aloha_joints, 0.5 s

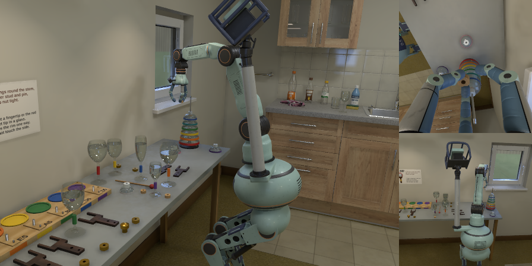R joints 21 8 80 5 81 24, 442 -150 315, 0 2 -100, 70 -71 -1, 28, tips 0 -10 147, 25 14 147, -25 14 147. Torso joints 154. Base. Camera -361 1622 611, 34 -91 -24, -93 -36 4
[0.366, 0.142, 1.399, 0.093, 1.421, 0.421, 0.20, 0.000, -0.010, 0.147, 0.025, 0.014, 0.147, -0.025, 0.014, 0.147, 0.154, 0.000, 0.000, 0.000]

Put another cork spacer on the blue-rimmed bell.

[0.578, 0.270, 1.093, 0.122, 1.624, 0.110, 0.10, 0.000, -0.007, 0.146, 0.025, 0.014, 0.147, -0.019, 0.010, 0.144, 0.154, 0.000, 0.000, 0.000]
